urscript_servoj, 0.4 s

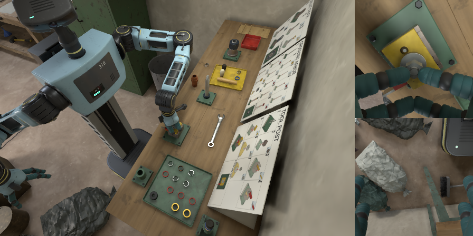R joints -64 26 89 140 -97 115 75, 123 -482 1017, 0 0 -100, 0 100 0, 112, tips 19 -66 131, 19 66 131, -19 66 131, -19 -66 131. L joints 86 30 -96 107 -96 83 50, 416 59 938, 0 0 -100, 89 -46 0, 7, tips 19 12 108, 19 -11 108, -19 -5 108, -19 5 108. Torso joints 729. Base. Camera 763 -299 1741, -36 43 -83, 84 54 -9
servoj([-1.1166, 0.4591, 1.5547, 2.4493, -1.6944, 2.0029, 1.3136]) # right
rq_move(0) # right
set_thumb([0.019, -0.066, 0.131]) # right
set_index([0.019, 0.066, 0.131]) # right
set_middle([-0.019, 0.066, 0.131]) # right
set_ring([-0.019, -0.066, 0.131]) # right
servoj([1.5035, 0.5212, -1.6783, 1.8595, -1.6713, 1.4534, 0.8652]) # left
rq_move(240) # left
set_thumb([0.019, 0.012, 0.108]) # left
set_index([0.019, -0.011, 0.108]) # left
set_middle([-0.019, -0.005, 0.108]) # left
set_ring([-0.019, 0.005, 0.108]) # left
set_torso([0.729])
set_base([0.000, 0.000, 0.0000])

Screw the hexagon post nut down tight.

servoj([-1.1167, 0.4608, 1.5540, 2.4481, -1.6945, 2.0027, 1.3143]) # right
servoj([1.5252, 0.5888, -1.7086, 1.9295, -1.6638, 1.4338, -0.2494]) # left
rq_move(255) # left
set_thumb([0.019, 0.002, 0.102]) # left
set_index([0.019, 0.002, 0.097]) # left
set_middle([-0.019, 0.006, 0.098]) # left
set_ring([-0.019, -0.006, 0.098]) # left
set_base([0.000, 0.000, -0.0001])
